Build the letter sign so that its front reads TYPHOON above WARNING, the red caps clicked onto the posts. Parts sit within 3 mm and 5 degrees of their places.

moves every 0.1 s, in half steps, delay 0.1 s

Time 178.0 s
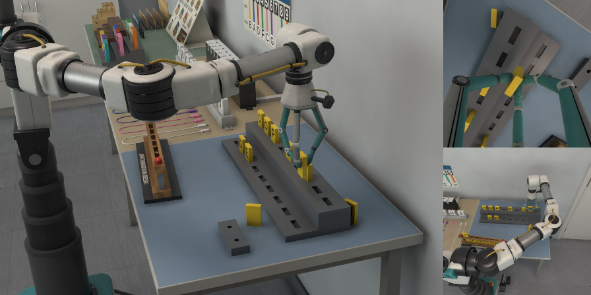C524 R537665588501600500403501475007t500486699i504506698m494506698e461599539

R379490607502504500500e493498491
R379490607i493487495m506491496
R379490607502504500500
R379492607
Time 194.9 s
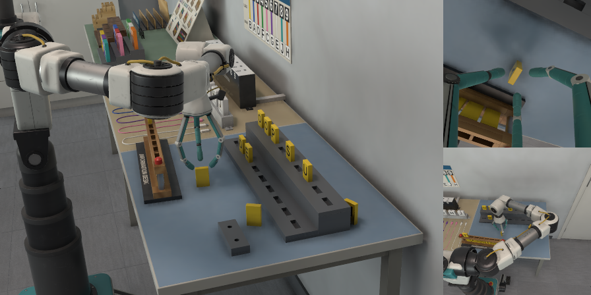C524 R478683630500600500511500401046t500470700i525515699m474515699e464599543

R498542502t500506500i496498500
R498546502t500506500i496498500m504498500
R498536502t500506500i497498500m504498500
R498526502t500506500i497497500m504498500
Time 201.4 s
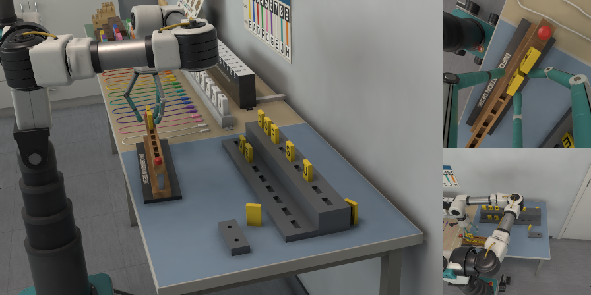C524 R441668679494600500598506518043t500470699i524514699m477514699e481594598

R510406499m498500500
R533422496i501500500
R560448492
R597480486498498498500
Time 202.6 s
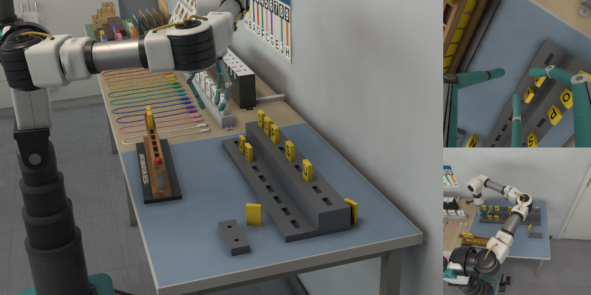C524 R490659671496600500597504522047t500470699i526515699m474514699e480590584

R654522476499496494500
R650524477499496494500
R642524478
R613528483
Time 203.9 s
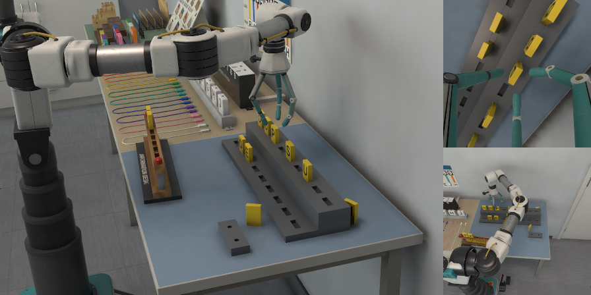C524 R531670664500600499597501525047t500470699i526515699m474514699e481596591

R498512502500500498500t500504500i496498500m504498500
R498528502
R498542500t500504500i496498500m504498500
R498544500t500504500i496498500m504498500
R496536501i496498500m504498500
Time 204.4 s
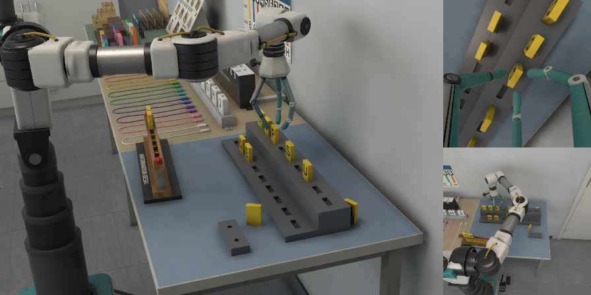C524 R531674664500600499597500525038t500474699i522513699m478512699e481598591

R496524501t500504500i496498500m504498500
Rt500504500i496497500m504498500
Ri496497500m504498500
R498500502t500504500i496498500m504498500
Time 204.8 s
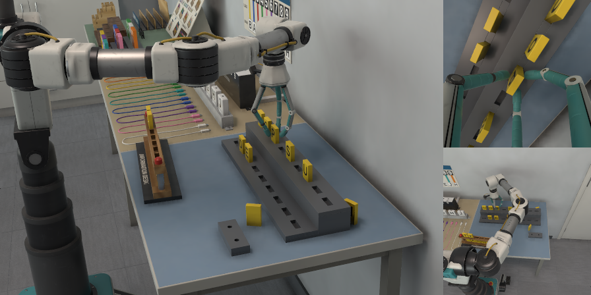C524 R531679664500600499597500525027t500480699i517510699m483510699e481601591

Ri496498500m503498500
Rt500504500i496498500m503498500
Rt500504500i496498500m503498500
Rt500499500i496497500m504498500
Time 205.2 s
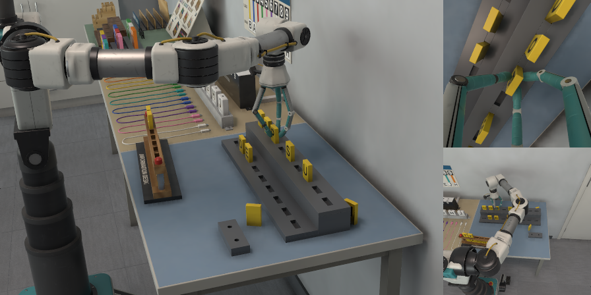C524 R531680664500600499597500525017t500484699i512507699m487507699e481601591

Rt500498500i501500500
Rm504497500
Rm504497500
R496486501i499499500m500499500
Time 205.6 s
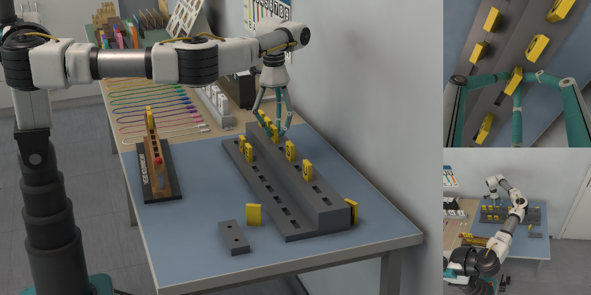C524 R531680664500600499597500525015t500482699i511507700m491506699e481601591

R496466501t500505499i493495498m505497498
R486446500t500510497i487492495m510494495
R467436502t500513496i486491494m514491494
R439440502500502500500i490493496m510491495
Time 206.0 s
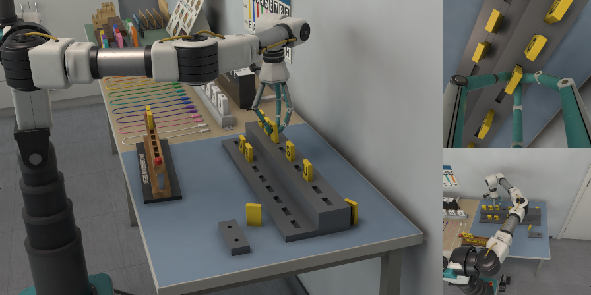C524 R530676664500600499597500525008t500483699i506504698m495505698e481599590

R411450504t500513496i490492496m510491495
R380462506500504502500m510490495e494482455
R360470506499504504500m509490495e494482457
R346478508499504506500
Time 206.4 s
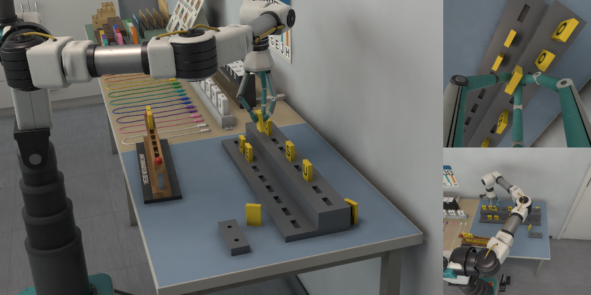C524 R518667665501600500597499524006t500484699i505504698m496504698e480595584

R338480507499504506500
R336482507499504506500i492491495m509490495
R334482506499506506500
R334482506
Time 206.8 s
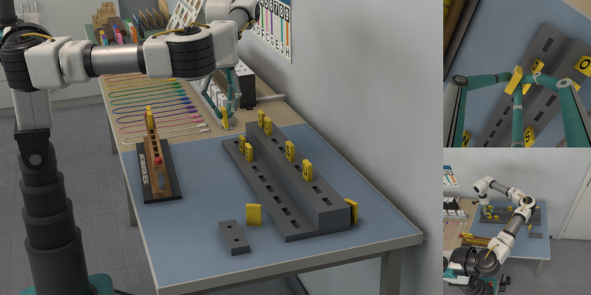C524 R489664666499600500598501522006t500484699i505504698m496504698e479592578

R336482507497504506500i492491496m508489495e501486508
R338484507497504506500e503490523
R340486507497504506500e504486531
R356494505499504504500e504494533
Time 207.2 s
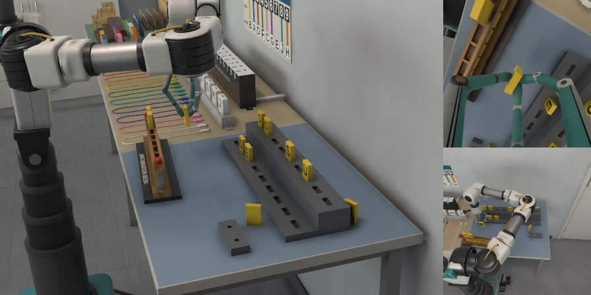C524 R466661667497600499598503519006t500484699i505504698m495504698e479590580

R384506505e504502531
R421514504
R453520502i493491496m507488495
R478514501
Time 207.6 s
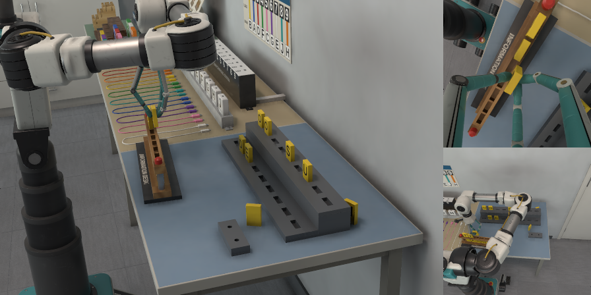C524 R445662668496600499598504517006t500484699i505504698m495504698e480590587

R490508501t500512496i489493495m512492495
R496502501500500502500
hold
hold
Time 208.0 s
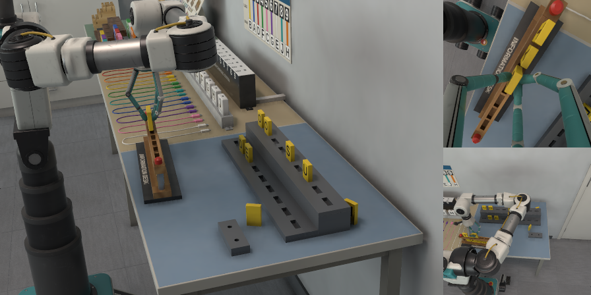C524 R443664668495600499598505517006t500484699i505504698m496504698e480591588

hold
R502502502504500503500
R504504501508502503500
R504508501
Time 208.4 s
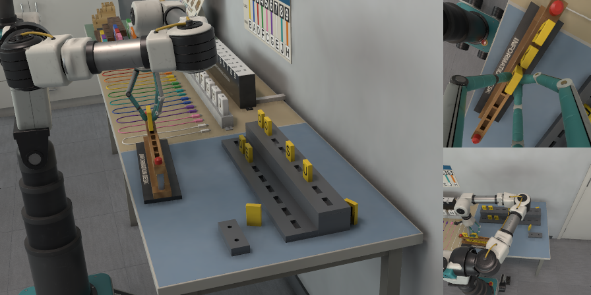C524 R443664669494600500598506517006t500484699i505504698m496504698e480592586

R502508500504500503500
R498510502
R497512504
R498512502
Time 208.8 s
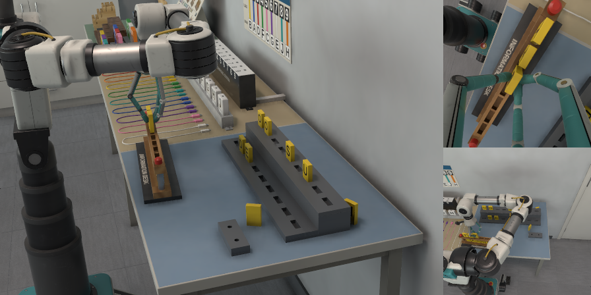C524 R443665669492600502598507517006t500484699i505504698m496504698e480594584

R498512502
R498510502
R498510502
R498510502
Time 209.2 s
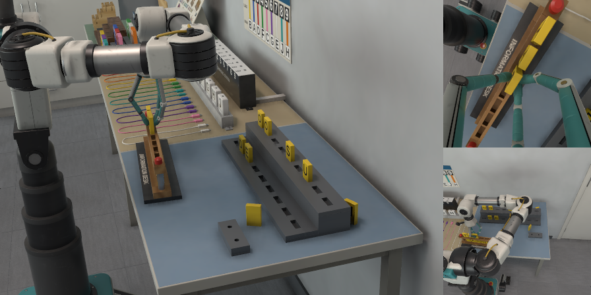C524 R444668669492600502598507517006t500484699i505504698m496504698e480595584

R498510502i489492495m511490494
R498508502
hold
hold
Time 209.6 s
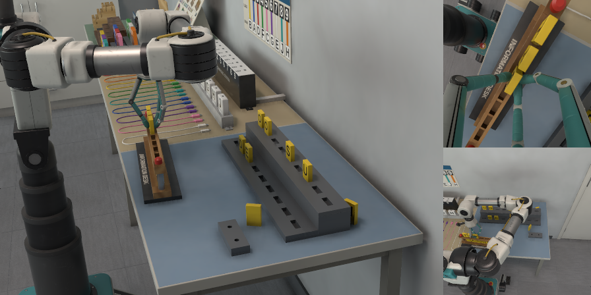C524 R444670669492600502598507517006t500484699i505504698m496504698e480596584

R498500502t500509497i492494496m508493496
R498498502t500503499i497498499m503498499
Rt500499500i501500500m499500500
Rt500499500i501501500m499501500
Rt500499500i502501500m498501500
Rt500498500i502501500m498501500
Rt500494500i507503500m493503500
R498494502t500489500i514507501m485507501
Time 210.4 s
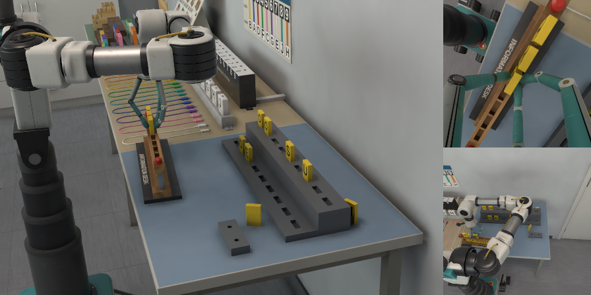C524 R444670669492600502598507517013t500480699i508506698m493506698e480596584

R496474501t500488500i516508501m483508501
R498452502t500493501
R506440503t500499500
R517442508t500502500
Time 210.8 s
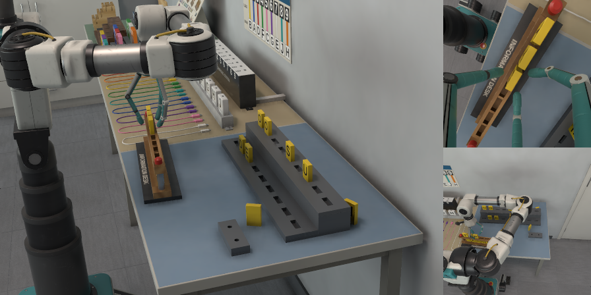C524 R444665669492600502598507517047t500468700i524514699m475514699e480594584

R550456519i501500500
R585472531500500498500
R616488541499498496500e501492506
R635500548499496496500
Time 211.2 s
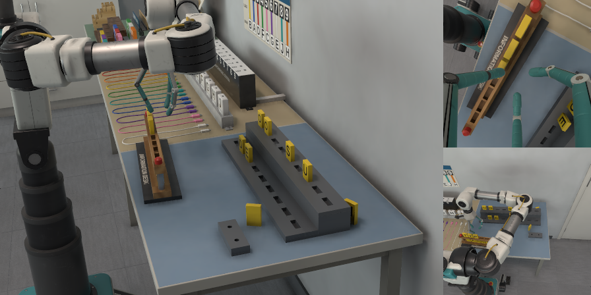C524 R453658672493600502598507518046t500470699i526514699m475515699e480591584

R643508551499494494500
R647512552499494494500
R649514550499494492500
R649514552499494492500
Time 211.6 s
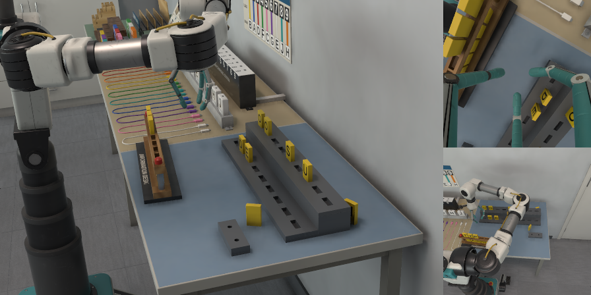C524 R477660680494600501598505520046t500470699i526514699m475515699e480591589

R649516552499494492500
R647518552499494492500
R643522549
R637526546499496492500
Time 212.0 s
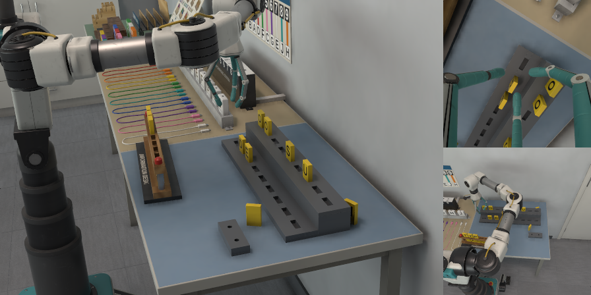C524 R505663689497600500597503524046t500470699i526514699m475515699e481593603

R612528539
R583528529
R550526519
R527520512
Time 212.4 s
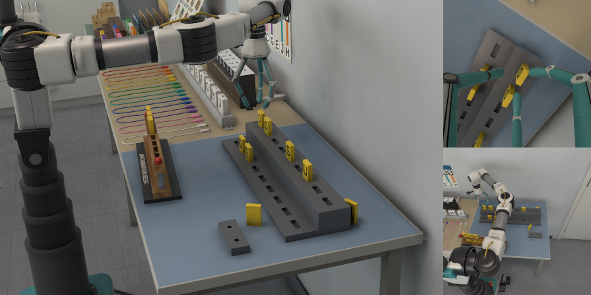C524 R521668694499600499597501525046t500470699i526514699m475515699e480596615

hold
R501504504
hold
hold
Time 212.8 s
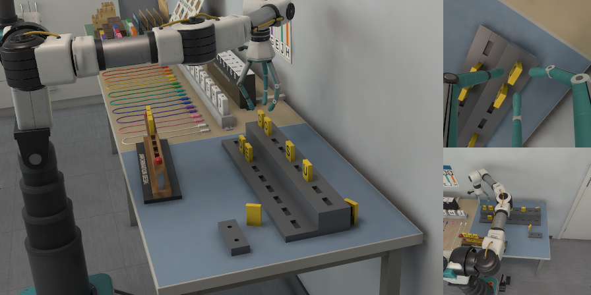C524 R523670694500600500597500525046t500470699i526514699m475515699e479596616

hold
R496514499t500502500i498499500m502499500
R496530499500498500500t500504500i496498500m504498500
R496542499t500504500m504498500
R498544502t500504500i496498500m504498500
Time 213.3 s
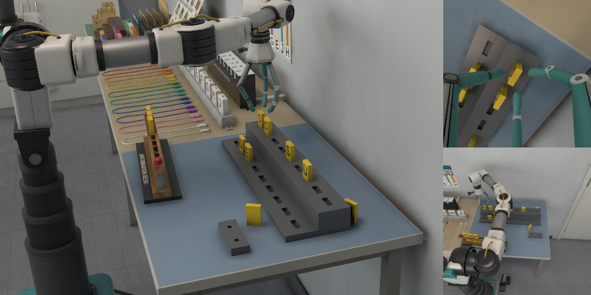C524 R523672694500600500597500525042t500472699i524513699m477514699e479597616

R498536502t500504500i496498500m504498500
R498524502t500504500m504497500
R498514502t500504500i496498500m504497500
Rt500504500m504498500
